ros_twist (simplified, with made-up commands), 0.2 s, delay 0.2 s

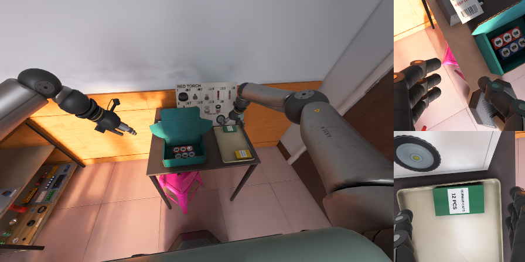R 748 -319 868, 24 -1 -97, -4 -100 0, 126, tips 0 -76 145, 23 74 147, 0 74 147, -23 74 147. L 595 265 1035, 29 -29 -91, -51 -85 10, 50, tips 0 35 145, 23 -33 147, 0 -33 147, -23 -33 147. Base. Camera 137 -8 1486, 68 -8 -73, -12 -99 0

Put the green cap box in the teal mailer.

right_twist: {linear: {x: 0.006, y: -0.002, z: -0.025}, angular: {x: 0.00, y: 0.00, z: 0.00}}
right_gripper: {position: 0.122}
right_thumb: {thumb_x: 0.000, thumb_y: 0.032, thumb_z: 0.000}
right_index: {index_x: 0.000, index_y: -0.030, index_z: 0.000}
right_middle: {middle_x: 0.000, middle_y: -0.033, middle_z: 0.000}
right_ring: {ring_x: 0.000, ring_y: -0.030, ring_z: -0.001}
left_twist: {linear: {x: 0.000, y: -0.002, z: 0.000}, angular: {x: 0.00, y: 0.00, z: 0.00}}
left_gripper: {position: 0.050}
left_thumb: {thumb_x: 0.000, thumb_y: 0.000, thumb_z: 0.000}
left_index: {index_x: 0.000, index_y: 0.000, index_z: 0.000}
left_middle: {middle_x: 0.000, middle_y: 0.000, middle_z: 0.000}
left_ring: {ring_x: 0.000, ring_y: 0.000, ring_z: 0.000}
cmd_vel: {linear: {x: 0.000, y: 0.000}, angular: {z: 0.00}}
